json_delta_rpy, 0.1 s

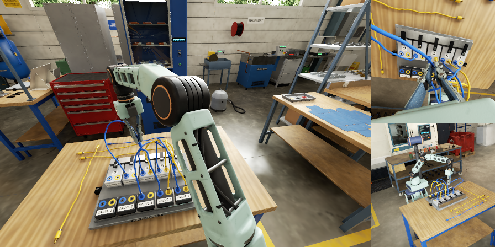R 545 230 257, -9 -6 -99, 42 -91 1, 9. Base. Head -12 33. Camera 7 117 670, 82 -17 -55, -20 -98 0

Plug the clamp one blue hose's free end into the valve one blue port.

{"arm": {"position": {"x": -12.8, "y": 20.5, "z": 5.9}, "rotation": {"roll": 0.4, "pitch": -2.1, "yaw": -6.7}, "grip": 0.00}}
